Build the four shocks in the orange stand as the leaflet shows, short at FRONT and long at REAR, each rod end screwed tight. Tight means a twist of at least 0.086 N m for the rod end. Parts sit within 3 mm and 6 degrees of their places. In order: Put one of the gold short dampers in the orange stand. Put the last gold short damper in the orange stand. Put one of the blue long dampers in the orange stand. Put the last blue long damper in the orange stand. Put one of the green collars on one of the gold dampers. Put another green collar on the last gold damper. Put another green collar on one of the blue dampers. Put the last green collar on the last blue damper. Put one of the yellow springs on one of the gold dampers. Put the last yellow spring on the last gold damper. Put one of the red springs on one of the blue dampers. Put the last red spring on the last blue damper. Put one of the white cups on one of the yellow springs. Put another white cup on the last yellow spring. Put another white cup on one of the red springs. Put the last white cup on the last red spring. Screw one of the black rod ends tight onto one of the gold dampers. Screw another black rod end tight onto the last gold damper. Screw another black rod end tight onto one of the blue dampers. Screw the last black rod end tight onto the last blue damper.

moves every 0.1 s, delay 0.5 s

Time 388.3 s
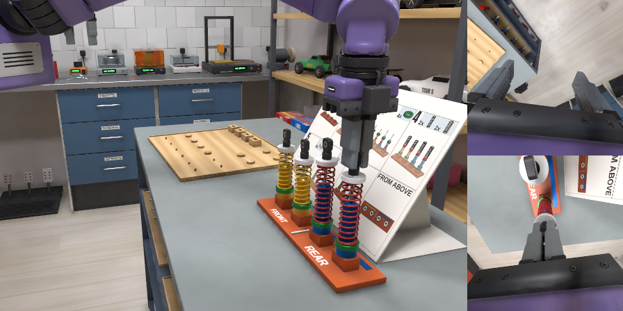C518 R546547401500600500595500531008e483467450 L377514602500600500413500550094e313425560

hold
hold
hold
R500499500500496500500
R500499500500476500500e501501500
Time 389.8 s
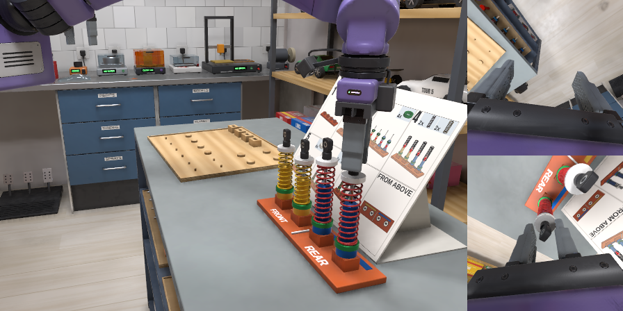C518 R546547401500600500524500597032e482466449 L377514602500600500413500550094e313425560

R500499500500425500500
R500500500500425500500
R500500500500429499500
R500500500500450499500
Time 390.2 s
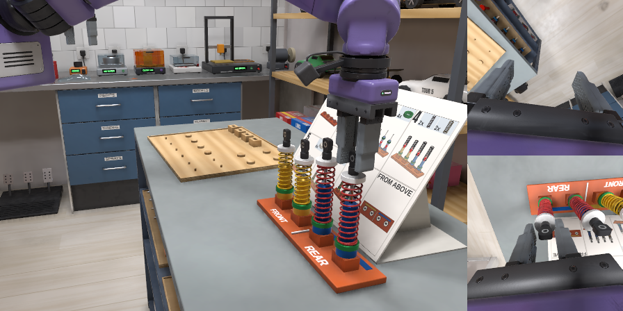C518 R546547401500600500439500579032e481464446 L377514602500600500413500550094e313425560

R500500500500474500468
hold
hold
hold
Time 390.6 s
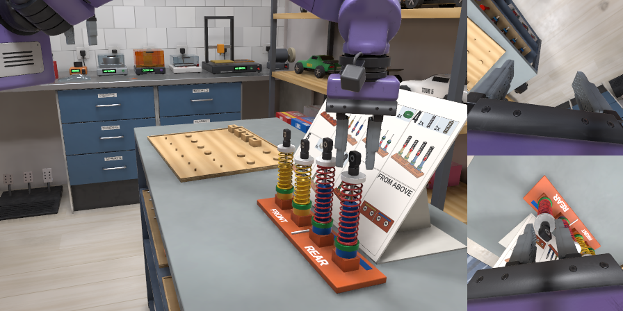C518 R546547401500600500400500502032e480463443 L377514602500600500413500550094e313424560

R499500500
hold
hold
hold
